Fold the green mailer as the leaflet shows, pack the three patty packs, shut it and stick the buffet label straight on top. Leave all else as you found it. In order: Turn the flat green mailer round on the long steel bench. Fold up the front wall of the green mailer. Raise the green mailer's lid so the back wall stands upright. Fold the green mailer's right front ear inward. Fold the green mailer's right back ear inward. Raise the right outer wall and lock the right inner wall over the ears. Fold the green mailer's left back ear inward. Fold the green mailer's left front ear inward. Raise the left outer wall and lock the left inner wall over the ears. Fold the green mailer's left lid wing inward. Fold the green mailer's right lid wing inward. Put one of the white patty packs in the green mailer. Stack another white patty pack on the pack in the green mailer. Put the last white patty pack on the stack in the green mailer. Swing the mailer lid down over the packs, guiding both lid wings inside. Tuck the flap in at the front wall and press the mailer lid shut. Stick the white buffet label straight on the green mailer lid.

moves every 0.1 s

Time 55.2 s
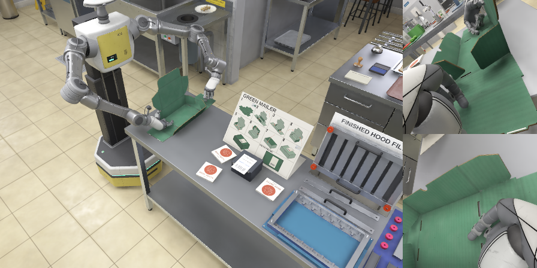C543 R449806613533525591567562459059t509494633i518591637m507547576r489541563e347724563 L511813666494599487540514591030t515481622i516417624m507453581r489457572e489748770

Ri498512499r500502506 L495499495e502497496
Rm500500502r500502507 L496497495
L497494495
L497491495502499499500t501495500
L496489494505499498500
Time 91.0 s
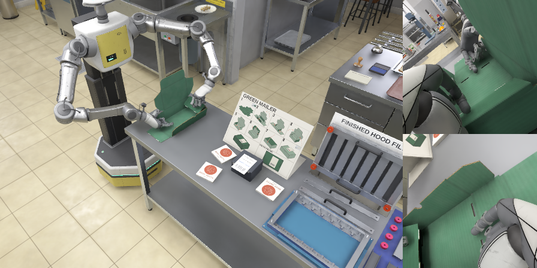C543 R449804612560520577552564443060t510499633i517603635m507547580r489544572e319768573 L494802633489599488568516571021t515479622i519431618m507453572r489455564e496724727

Rt500499501r500501502 Lt502485499m500500502r500501502
Ri483525488 Lt502485499m500500502
Ri483524488
Lt502485499
Rt500502500 L502504497500500500500t502488500i500502503
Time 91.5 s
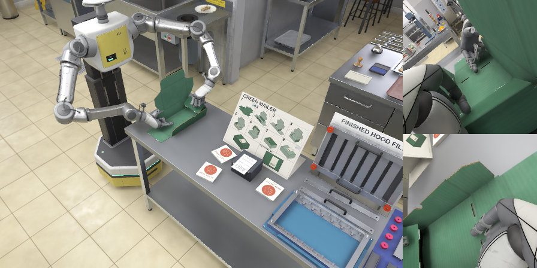C543 R449804611561520577552564443062t510496634i516602637m507547580r489543572e319768573 L494802633489599488568516571021t515480622i519432618m507453574r489456566e496724727

L501510499501501500500t501496500i500501501
Rt500503500i483526485 L499517499t500501499i500500498
Ri483526485r501502502 L498515501501501501500t500502499i500499499
Ri483524486 L499509501500500503500i500499501
Rt500503501i484523487 L502504501498496506500t500500501i500499502
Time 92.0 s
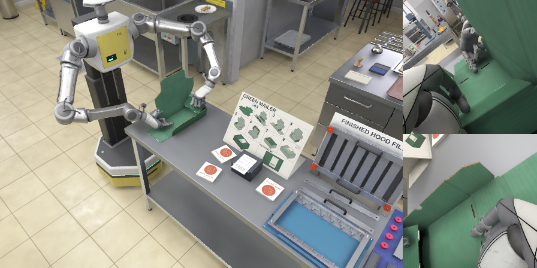C543 R450804611561520577551564443060t510498634i516600637m507547580r490543571e319769573 L494803632487599488568517571024t514482621i519431617m507453574r489456566e496725727

Ri485521488 L504502500497492509500t499502502i499496502
Ri486519488 L506500498496490512500t499503503i499495502
Ri486517488 L506499497495488514500i499496501
Ri487515489r499503503 L507498497493487513500
Ri487516489 L508499498492486512500
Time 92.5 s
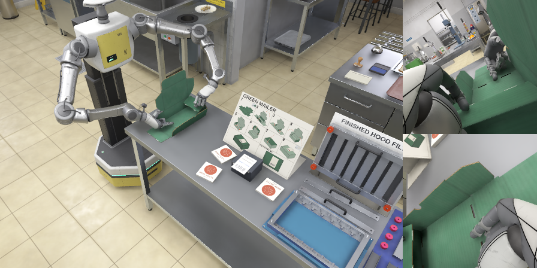C543 R450804611561520577551564443059t510498634i516599638m507547580r490543570e319768573 L496801631470592475547537580031t513486624i518426619m507453574r489456566e496732734

Ri487516489 L510500499492485510500t500499500
Ri487516489 L510500499492484509500i500501500
Rt501504500i488516489 L510500499491484508500
Ri488516489r499503504 L510500499491484509500t500498499
Ri488516489 L510501499493484510500i500502499
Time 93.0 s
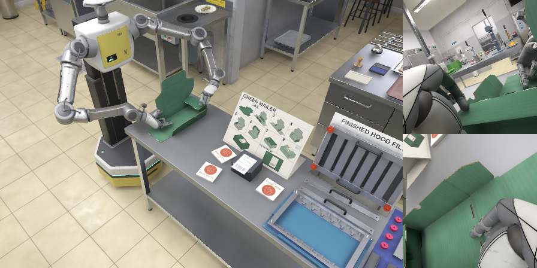C543 R450804611561520577551565443057t510499634i516598638m507547580r489543570e319768573 L500799629466582453517554582031t513486623i518426619m507453574r489456566e494743746

Ri487516489r499503505 L510502499495484510500
Rt500502500i487516489 L510502498496484511500t500497499
Ri487516489 L509502498496484512500
Rt500501500i488516489r500504504 L509503498496485512500i500501500
Ri488516489 L509503499496485512500t500497500
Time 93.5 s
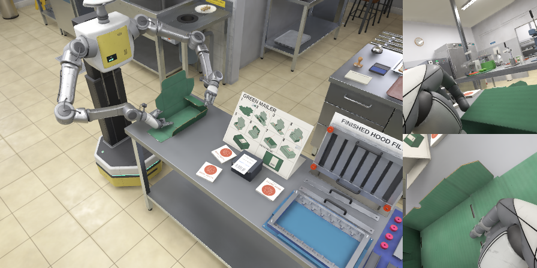C543 R450804611561521577550565443057t510499633i516598638m507547580r489543571e319768573 L505799628466571439484560578029t514485622i518428619m507453574r489456566e490753754

Ri488517489 L508503499497484512500
Ri488517489r500504505 L508503499497484512500
Rt500501501i488517489 L508503499498486511500
Ri488517489 L508503498500489511500t500498501
Rt500501501i488516489 L506504496505494511500
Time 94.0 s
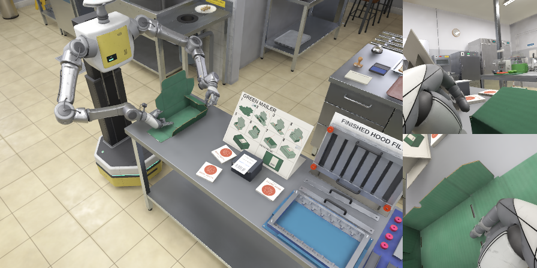C543 R450804611561521577550564443059t510498634i516599638m507547580r489544571e319768573 L509799628468563429457556570028t514484623i518428619m507453574r489456566e485765759

Ri488516489 L504505494510500511500
Ri488517489r500503505 L503505494513504509500
Ri489517489 L502504494515505507500
Ri489517489 L501504495517505504500
Ri489517489 L500503496518505500500t500500499
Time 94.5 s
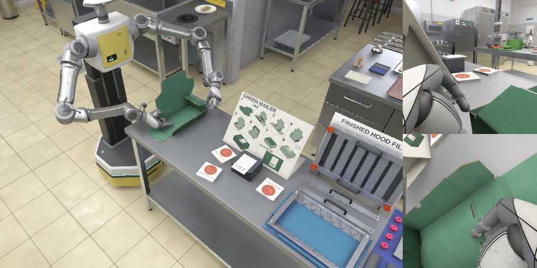C543 R450804611560521577551565443059t510497634i516599638m507547580r489543571e319768573 L509802626454573449454530584027t514483623i518428619m507453574r489456566e494744749

Ri489517489 L499503496519505498500t500501500
Rt500503500i489517489 L498504496519505497500
Ri489517489 L499505496519505496500
Rt500503500i489517489r500504505 L499505496519505496500
Ri489517489 L499505496520506496500
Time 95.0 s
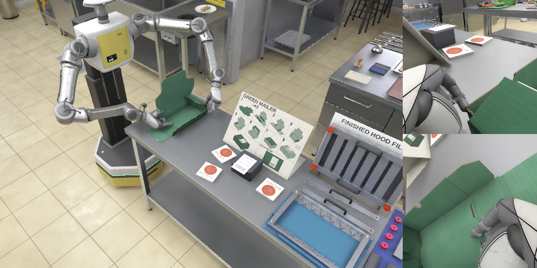C543 R450804611560521577550565443058t510499634i516599638m507547580r489543572e319768573 L509804626455586476462506592028t514485623i518428619m507453574r489456566e496719730

Ri489517489 L498504498518505497500
Ri489517489 L495502503510500501500
Ri490517489 L492501509502495506500
L491502512498493508500
L492501511497494508500t500501499
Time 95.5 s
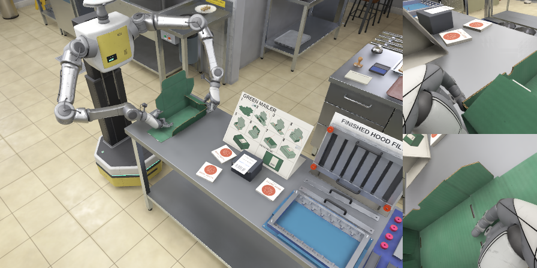C543 R450804611560522577550565443059t510499634i515600633m507547580r489543571e319768573 L506805629450585486459491591028t514484623i518427619m507453574r489456566e495710724

Rr500505505 L492502510498495507500
Ri491517495 L491502508498495506500i500501500
Ri491518496 L492502502
L493501497
Ri491519496 L493501495t500500501
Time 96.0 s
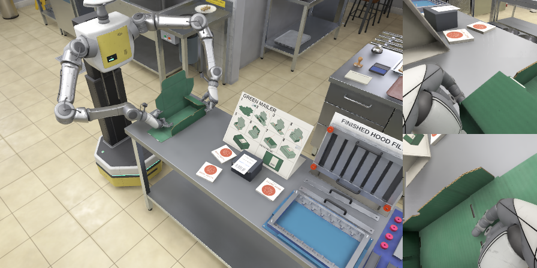C543 R450804611559522577550565443059t510499634i515600633m507547580r489544571e320767572 L503805631446582481455491589030t514485622i518425619m507453574r489456566e496712730

Ri492520496 Li501504500
Ri492521495 Lt500499501
hold
Ri493523493 Li501504499
Ri493524492 L496501498497500500500t500498501
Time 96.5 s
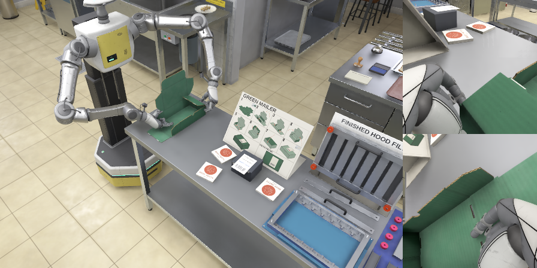C543 R450804611560522577550565443058t510499634i515599637m507547580r489544571e319767573 L502805631446582481455491589031t514486623i518426620m507453574r489456566e496712730

Ri493525491r500504505 L496500498490499499500t500497501
Ri493525490 L495499499483498497500
Rt500501500i492526489 L495498500480497496500i501504498
Rt500501501 L495498500479496496500t501495501i501505498
Ri492527488 L495497500479496496500i501506497
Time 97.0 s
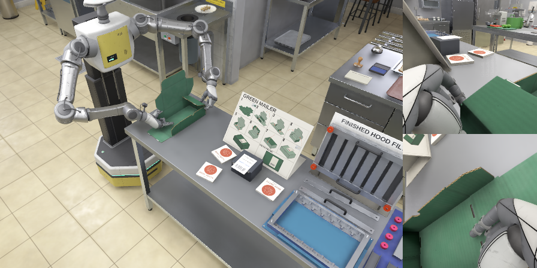C543 R450804611559522578551565443059t510498634i517600638m507547580r489544572e320766572 L502803631451576457453519586032t513488623i518425620m507453574r489456566e496731749

Ri492526488 L494497500479495496500t501494501
Ri492523489 L493497500480494494500
Ri492521489r500503504 L492496501481494492500t501493501i502508496
Ri492519490 L492495502481493490500t501492501i502509495
Ri492517490 L492494502482493489500t501491501i502511493
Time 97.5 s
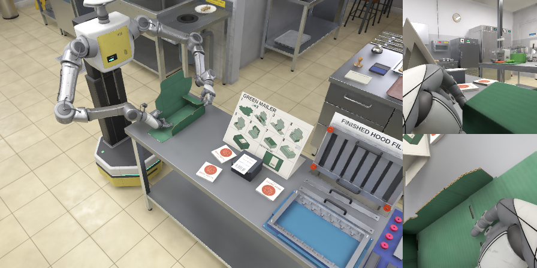C543 R449804611559522578550565443060t510497634i517600634m507547580r489543571e320766572 L502801633465566433453549573034t513488622i518423622m507453574r489456566e485761765

L492495501484495487500t501490502i502511493
Rt501503500i492518495 L492495499486498486500t502489502i503511492
Rr500504505 L493498497491502486500t502487501i502510494
Ri491519496 L491499495495507487500
Ri491521495 L490499493499512488500t502488500i502510494
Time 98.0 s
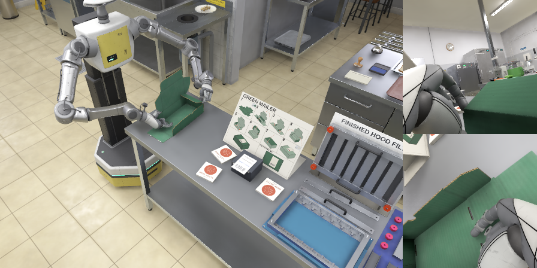C543 R449804611559523577550565443058t510498634i516599634m507547580r489543571e320766572 L501799634476564427470567568030t514486624i518427618m507453574r489456566e477774768

L489499492503514490500i502510495
Ri492523494r500505506 L489499491505516491500t502489499
Ri492524493 L489499492506516491500
Ri492524493 L490500493507516491500i501503500
Ri492525492 L490501494508517491500i500501501
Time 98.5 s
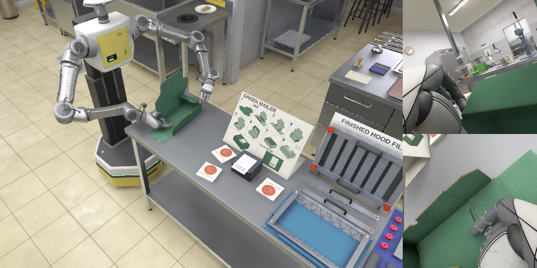C543 R449804611560522577550565443060t510498633i517601635m507547580r489543572e319766572 L497799633469576443501561580025t514484624i520434615m507453574r489456566e488756760

Rt501504500i491523492 L491501494508517491500i500499502
Rr500504505 L492502494508517491500t502488497i500500502
L493502495509516492500i500500502
Rt500503501i490522492 L494502496509516492500t502488496i500500502
L493502496509517491500t502490497i500499501
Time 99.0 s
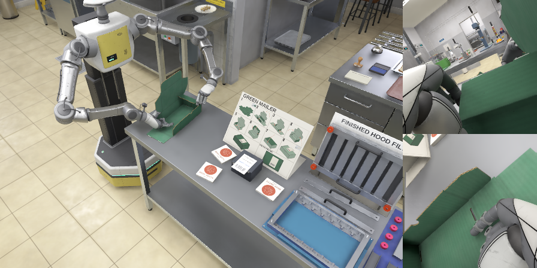C543 R449804611560522577550565443060t510498633i517602636m507547580r489544572e319767572 L496801633468588464532546583021t515480621i519434618m507453574r489456566e495741747

L492503497509517490500t503485498i498490507m499500506r500501506
Ri489522491 L491503497510516489500i498487508
Ri489523491 L490504496510515488500t502486499i497485507m500501504
L490504496509515487500i498488503m500500501
Rt501508502i489524490 L490505496509515486500t502490499i499488502
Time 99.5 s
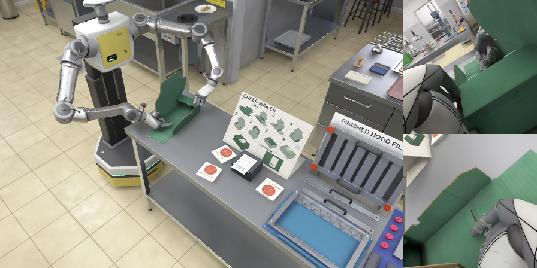C543 R449804611559522578551564443063t509494633i517601637m507547580r489544572e319766572 L496803634479597486557524579017t516473621i517425625m507454580r489457571e496730734

Rt501509502i489525489r500504504 L489505496510513485500i499489501
Rt501511502 L489506496511511484500t502489499i500493501
Ri489526488 L490507497512509483500i500495500
Rt502514502i489527487 L490507498512507484500t500497500i500501499
Rt502515503i489525488 L490509499512506485500t500496499i501506497r500500499
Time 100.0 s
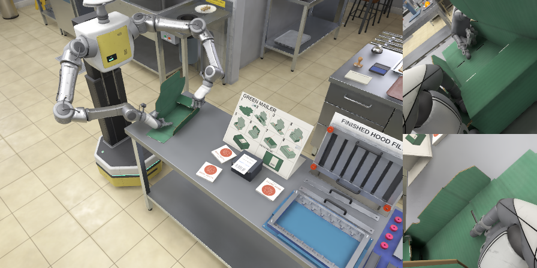C543 R448804611559521578552564443064t509494633i516600637m507547580r489544571e319766572 L496803634503600505566495575014t516471623i518428624m507454579r489457571e495718723

Ri489522488 L491513500512506487500t501491497i502510496m500500497r500500497
Rt502516502i490520489 L493516502512505488500t501491497i501505498m500500497
Rt502517502i490517489 L494518504512505490500t501487495i501504498m499500497r500500497
Rt503517502i491515490 L496521506511505492500t501488495i500500499m499500497r500500497
Rt503518502r500503505 L498523508510504493500t502483493i501502499r500500497
